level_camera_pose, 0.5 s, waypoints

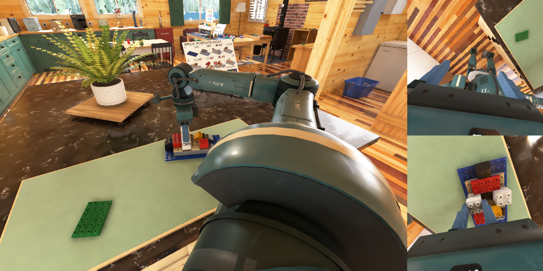R -63 366 522, 0 100 0, -14 0 99, 31. L -326 -28 -110, 0 100 0, 44 0 90, 110. Base. Head -64 35. Camera 459, 0 57 82, 100 0 0
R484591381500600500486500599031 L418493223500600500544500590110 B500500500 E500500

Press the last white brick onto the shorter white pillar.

R484593381500600500486500599000 L418493222
